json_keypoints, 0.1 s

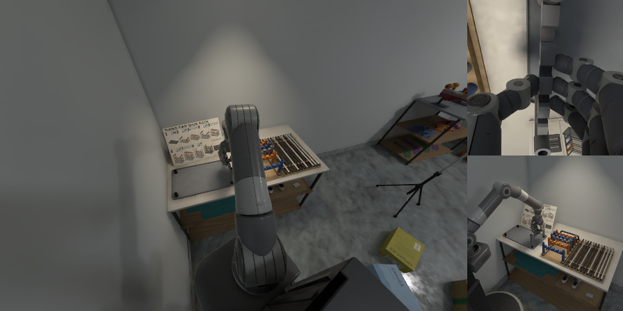R 655 -250 140, 2 7 -100, 28 96 7, 11, tips 0 -17 175, 30 17 178, 0 17 178, -30 16 178. Base. Head -32 45. Camera 8 113 926, 60 -38 -71, -53 -84 0
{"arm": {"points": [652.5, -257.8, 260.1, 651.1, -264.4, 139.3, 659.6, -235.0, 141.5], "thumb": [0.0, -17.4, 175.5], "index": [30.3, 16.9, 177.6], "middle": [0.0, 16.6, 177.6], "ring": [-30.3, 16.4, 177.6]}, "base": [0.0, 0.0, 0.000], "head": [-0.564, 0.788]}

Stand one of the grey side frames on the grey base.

{"arm": {"points": [652.6, -257.8, 259.1, 650.8, -266.1, 138.2, 660.3, -233.5, 140.6], "thumb": [0.0, -20.1, 175.6], "index": [30.3, 18.9, 177.5], "middle": [0.0, 18.7, 177.7], "ring": [-30.3, 18.6, 177.6]}}
